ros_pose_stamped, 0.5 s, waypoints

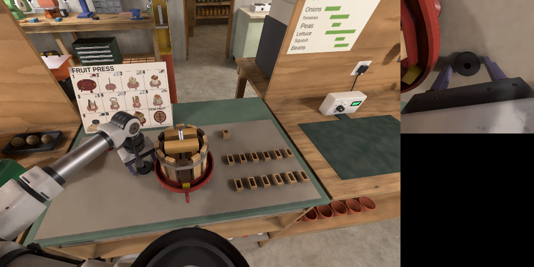R 642 157 908, 0 0 -100, -50 86 0, 75. Base. Camera 250 -11 1469, 69 -10 -72, -14 -99 0
pose: {position: {x: 0.6419, y: 0.1574, z: 0.9078}, orientation: {x: -0.260, y: 0.966, z: 0.001, w: 0.002}}
gripper: {position: 0.0750}
base: {forward: 0.0000, left: 0.0000, turn_left: 0.000}

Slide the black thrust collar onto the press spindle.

pose: {position: {x: 0.6419, y: 0.1573, z: 0.9072}, orientation: {x: -0.260, y: 0.966, z: -0.001, w: 0.001}}
gripper: {position: 0.0460}
base: {forward: -0.0003, left: 0.0001, turn_left: 0.000}
